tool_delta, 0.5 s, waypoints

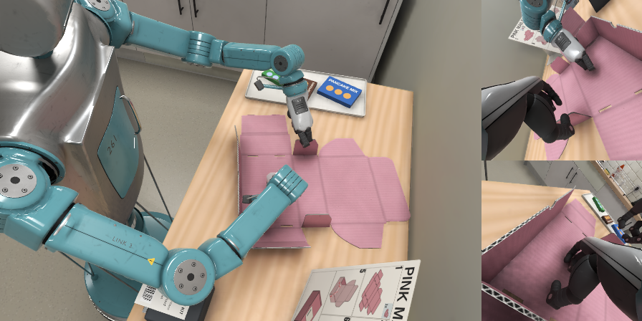R 84 846 464, -1 99 -17, 4 17 98, 28, tips 16 17 107, 16 76 106, 6 44 75. L 166 763 627, 18 98 4, -27 1 96, 12, tips 17 -28 106, 18 -66 108, 6 -44 74. Base. Camera 848, 0 81 58, 100 0 0

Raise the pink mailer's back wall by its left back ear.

R501498513501500499501t500500500i499501502m500500500 L468493538504498524500t500500500i500500500m500500500 B500500500
